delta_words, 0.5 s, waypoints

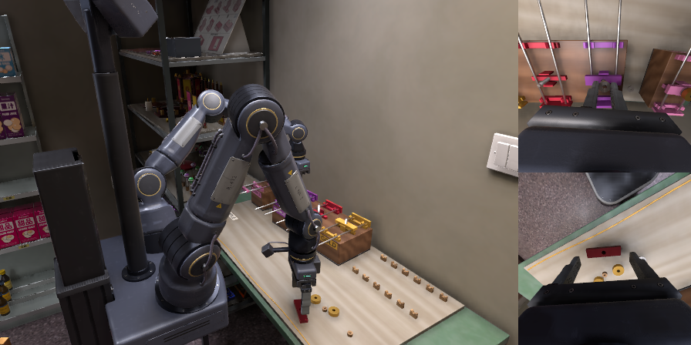R 96 656 758, -1 100 0, -13 0 99, 92. L 128 567 1245, 0 100 0, -50 0 87, 22. Base. Camera 1522, -1 37 93, 100 2 0

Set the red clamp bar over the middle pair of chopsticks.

R right 1 down 37 near 1 tipaway 0 L right 1 down 16 near 2 tipaway 0 close 22
